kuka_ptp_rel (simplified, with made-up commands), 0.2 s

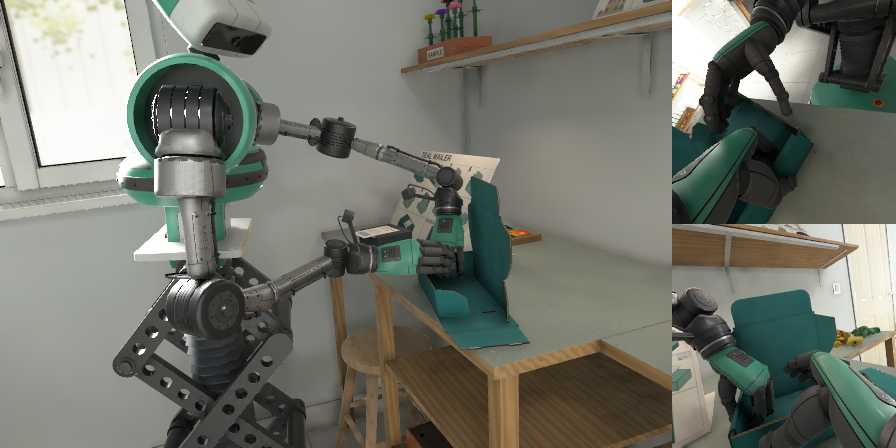R joints -2 12 -46 106 107 47 -50, 456 18 78, 72 49 -49, 68 -61 40, 88, tips 15 -5 124, 21 98 125, 4 98 126, -12 99 121, -28 98 105. L joints 79 24 -99 65 108 -66 -84, 505 83 22, 11 21 -97, 46 86 24, 2, tips 17 -36 124, 16 -56 123, 2 -50 120, -13 -54 122, -28 -56 109. Torso joints 288. Base. Camera 180 -1002 422, 7 97 -23, 99 -9 -9

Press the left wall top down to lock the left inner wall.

R: PTP_REL {A1 1.87, A2 0.09, A3 -0.83, A4 -1.16, A5 1.02, A6 0.75, A7 0.24}
R: GRIP(88.3)
L: PTP_REL {A1 0.04, A2 -0.75, A3 -0.35, A4 -0.81, A5 -0.33, A6 -0.48, A7 -0.03}
L: GRIP(0.0)
L: SET_thumb({thumb_x 8.6, thumb_y -3.6, thumb_z -2.9})
L: SET_index({index_x -0.2, index_y -2.0, index_z 1.2})
L: SET_middle({middle_x -1.2, middle_y -6.2, middle_z 6.4})
SET_base({forward 0.0, left 0.1, turn_left 0.05})
